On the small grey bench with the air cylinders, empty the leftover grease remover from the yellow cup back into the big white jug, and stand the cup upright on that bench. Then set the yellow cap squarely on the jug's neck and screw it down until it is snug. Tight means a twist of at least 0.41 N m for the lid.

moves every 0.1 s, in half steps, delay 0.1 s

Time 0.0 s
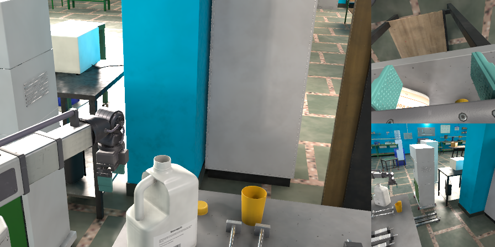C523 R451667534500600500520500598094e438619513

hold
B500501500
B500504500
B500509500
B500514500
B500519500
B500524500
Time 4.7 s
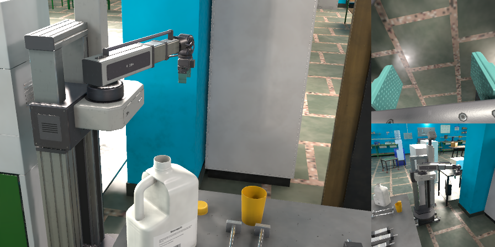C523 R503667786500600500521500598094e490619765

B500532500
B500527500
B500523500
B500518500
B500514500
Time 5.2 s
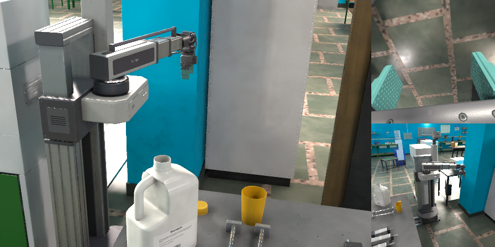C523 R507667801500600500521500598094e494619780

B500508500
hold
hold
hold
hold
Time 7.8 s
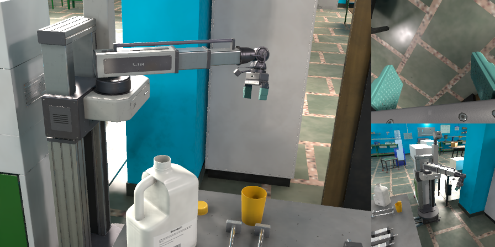C523 R581664704489594467445522580094e560619719

R556470204470480528500
R542462196464488526500
R524454192460492530500
R500448204462494532500
R478442214464498538500
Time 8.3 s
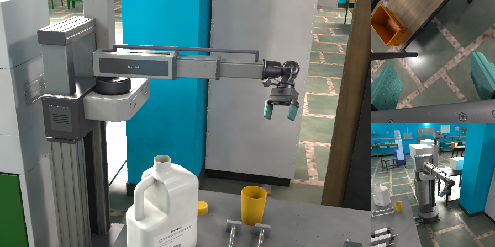C523 R592656631473577442429524566094e579619668

R460442234468500540500
R446442258474502540500
R438446290480504538500
R433450315484506538500
R437454344486506534500
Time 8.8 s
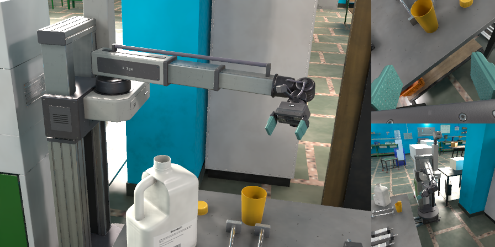C523 R580644570451551430423513563094e581619619

R441460372490506530500
R451468404492506524500
R463476432494504518500
R478484458496502510500
R490492482
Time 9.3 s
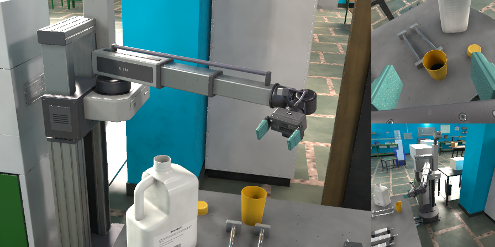C523 R567636544438535430425500566094e576619592

hold
hold
hold
R500504500
R500514500e500514500
R500528500e500530500
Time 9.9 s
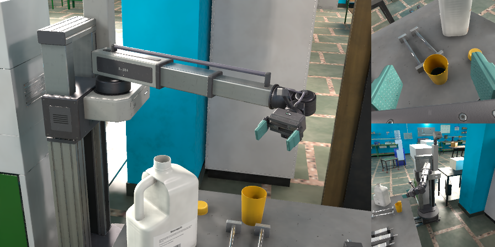C523 R566636543438534429425500566094e576619590

R500542500e500540500
R500554500e500546498
R500560500e500548498
R500558500e500548498
R500556500e500548500
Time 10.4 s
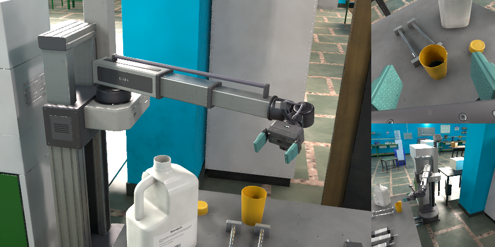C523 R566647543438536430425500566094e575628590

R500554500e500548500
R500554500e500548500
R500552500e500548500
R500554500e500548500
R500554500e500548500
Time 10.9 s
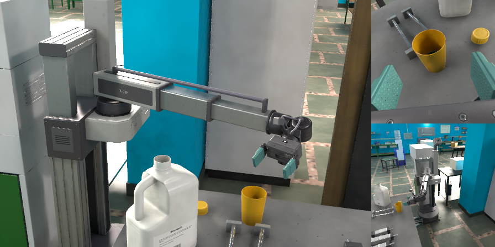C523 R566660543438536430425500566094e575641590

R500554500e500548500
R500552500e500548500
R500554500e500548500
R500552500e502548500
R500544500e502548502
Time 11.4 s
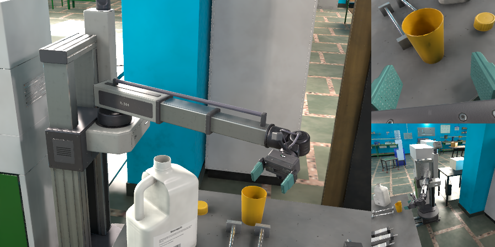C523 R566672543438536430425500566094e575653590

R500530500e502536502
hold
hold
hold
hold
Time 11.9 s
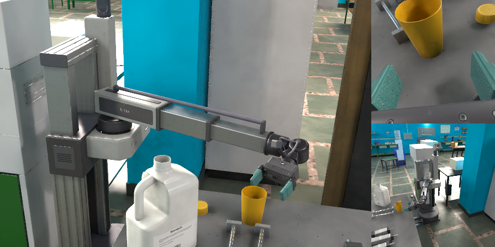C523 R566677543438534429425500566094e575661590

hold
R494502488
R488502472500498500500
R476502454500496500500
R466502444
R458502442502498500500
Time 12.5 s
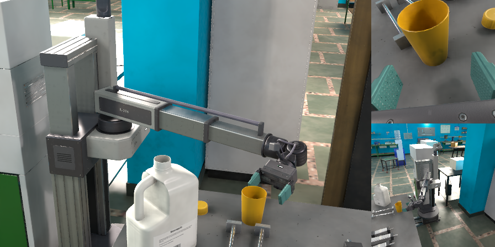C523 R563677536439535429424500565094e573660586

R458502444
R462500452
R468500462498500500497
R478500474
R486500484
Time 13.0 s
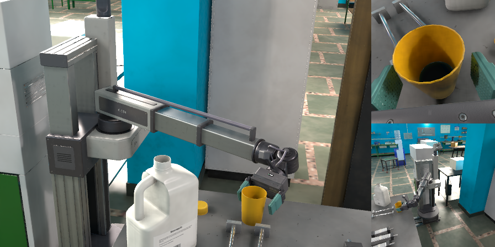C523 R554678524440535429424500564094e564660575

R494500494500500500500
R500500500500500500497
hold
R500500500500500500497
hold
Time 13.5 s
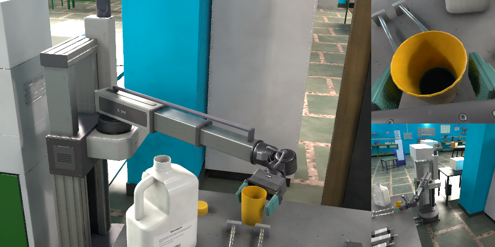C523 R553678523440535428424500564085e563661574

R500500500500500500497
hold
R500500500500500500497
hold
R500500500500500500497
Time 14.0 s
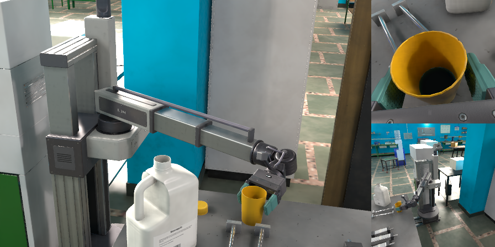C523 R553678523440535428424500565079e563661574

hold
R500500500500500500497
hold
R500500500500500500497
hold
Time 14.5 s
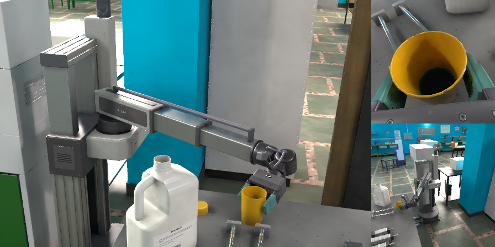C523 R553678523440535428424500565070e563661574

R500500500500500500497
hold
R500500500500500500497
hold
R500500500500500500497
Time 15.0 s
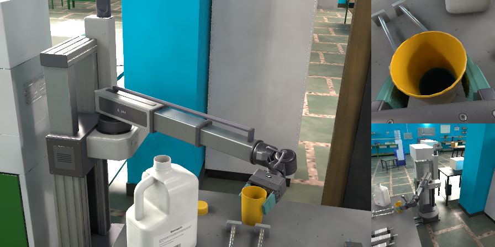C523 R553678523440535428424500565066e563661574

R500498500500500500497
R500492500500500500497e500490500
R500482500e500480500
R500470500500500500497e500468500
R500460500e500462500
R500452500e500456500
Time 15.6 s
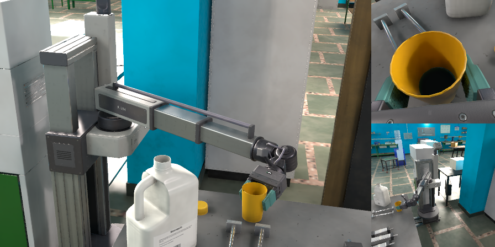C523 R553674523440535428424500565066e563658574

R500444500e502452502
R500440500e502452502
R500442500e502452502
R500444500e500452502
R500446500e500452500
